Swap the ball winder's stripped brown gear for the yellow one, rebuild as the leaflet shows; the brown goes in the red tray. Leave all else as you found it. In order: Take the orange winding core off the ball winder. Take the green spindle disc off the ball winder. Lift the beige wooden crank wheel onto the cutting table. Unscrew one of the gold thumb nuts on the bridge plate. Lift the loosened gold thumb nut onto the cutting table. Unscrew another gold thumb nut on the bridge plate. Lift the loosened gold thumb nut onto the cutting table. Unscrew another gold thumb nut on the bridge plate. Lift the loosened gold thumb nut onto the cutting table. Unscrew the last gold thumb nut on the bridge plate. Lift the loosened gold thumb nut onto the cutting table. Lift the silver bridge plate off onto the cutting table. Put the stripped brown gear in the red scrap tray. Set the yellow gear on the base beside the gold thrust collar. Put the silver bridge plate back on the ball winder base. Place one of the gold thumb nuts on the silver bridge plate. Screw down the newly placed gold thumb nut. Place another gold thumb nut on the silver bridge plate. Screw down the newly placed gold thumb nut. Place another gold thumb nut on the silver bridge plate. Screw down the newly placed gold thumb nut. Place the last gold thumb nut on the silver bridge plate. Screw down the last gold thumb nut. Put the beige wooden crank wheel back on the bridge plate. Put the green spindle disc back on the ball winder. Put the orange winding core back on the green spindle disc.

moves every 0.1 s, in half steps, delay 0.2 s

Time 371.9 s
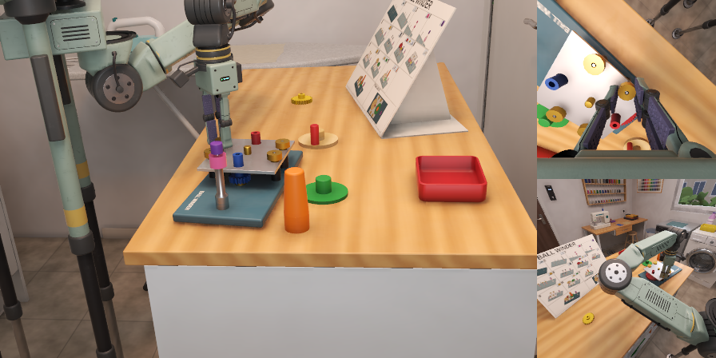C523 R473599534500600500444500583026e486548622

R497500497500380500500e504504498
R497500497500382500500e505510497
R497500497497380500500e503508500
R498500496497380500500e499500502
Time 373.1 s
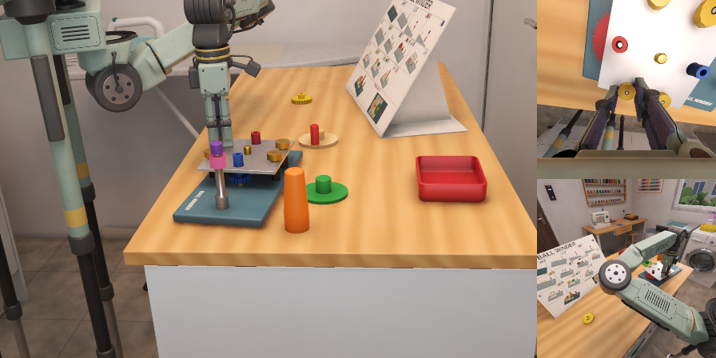C523 R472599534500600500514500401026e487549622

R501500498500428500507e488478505
R501500498498474499500
hold
R500500500500508500500
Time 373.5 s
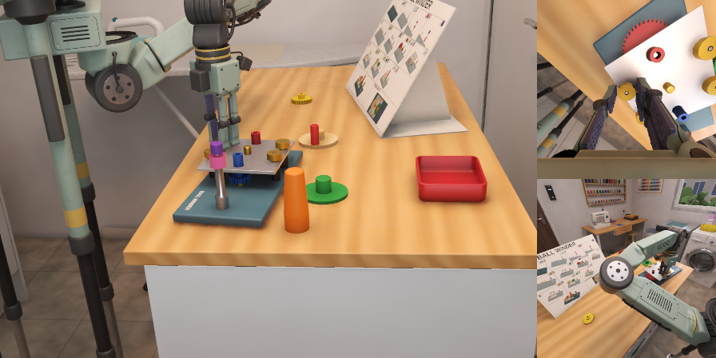C523 R472599533500600500571500429033e485546622

R500500500500550500500
R500500500500594500500
R500500500500618500500e531562482
R500500500501618498500
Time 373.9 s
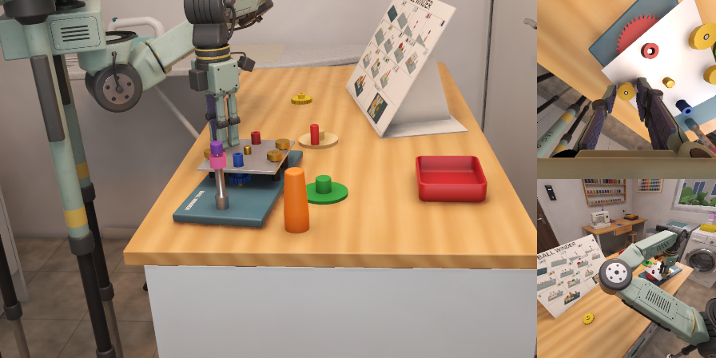C523 R472599533500600500551500414033e486548622

R500502500501622498500e513528490
R500502500500620500500e498496499
R500500500500620500500e496490502
R500500500500618500500e501504498
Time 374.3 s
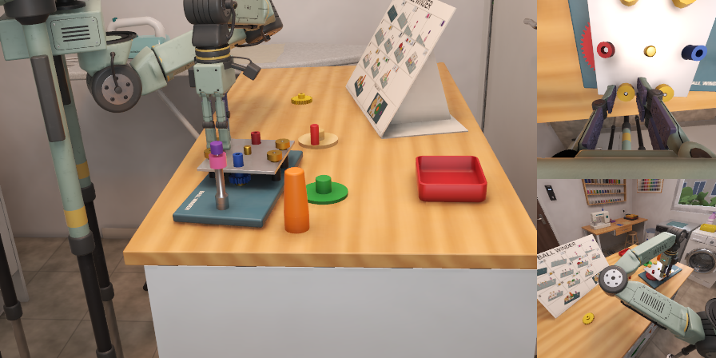C523 R472599533500600500466500406033e491558620

R500500500500622500500e501504498
R500500500500624500500e500500497
R500498500501620498500e500498500
R500500500501620498500e498494499
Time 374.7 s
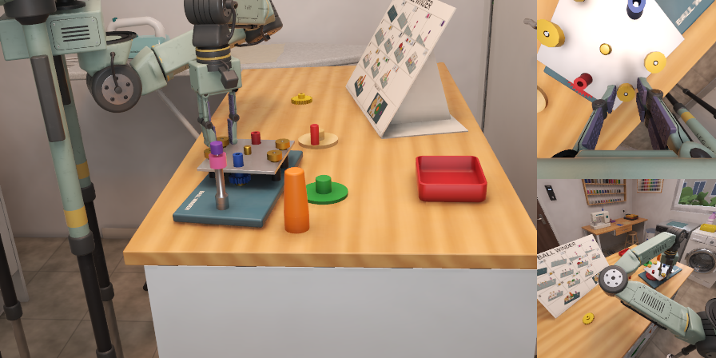C523 R472599533500600500405500468033e491558620

R500500500500622500500e501504498
R500500500500620500500e502504501
R500500500500620500500e499496502
R500500500500618500500e499496502
